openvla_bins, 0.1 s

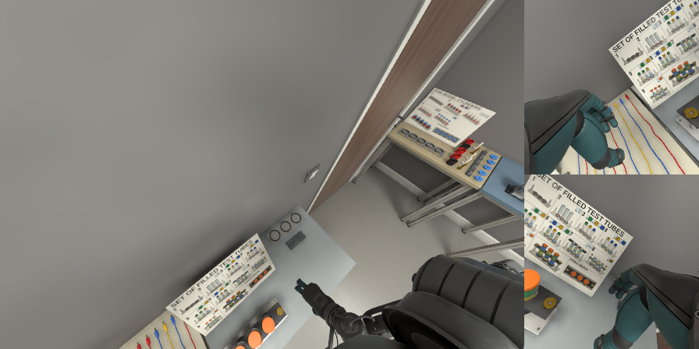R 170 472 666, 0 56 83, -60 -66 45, 72, tips 15 3 124, 24 91 125, 6 91 125, -10 41 66. L -249 747 479, 0 56 83, 59 67 -45, 35, tips 15 -22 124, 24 -72 125, 6 -72 125, -10 -40 66. Base. Camera 1057, 0 -56 -83

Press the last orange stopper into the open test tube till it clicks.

128 128 128 128 128 128 193 128 128 128 128 128 128 128 128 128 128 128 128 128 128 128 128 128 128 93 128 128 128 128 128 128 128 128 128 128 128 128 128 128 128
